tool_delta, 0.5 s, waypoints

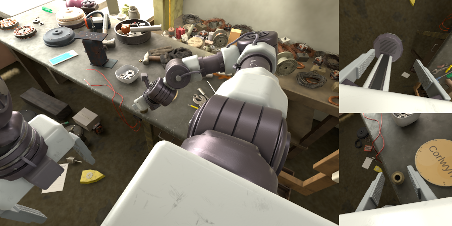R -120 579 508, -43 77 47, 73 -1 68, 59. L -190 336 97, 0 100 0, 49 0 87, 104. Camera 624, 0 79 62, 100 0 0

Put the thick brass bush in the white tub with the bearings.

R476500524500500500500 L500500500500500500500
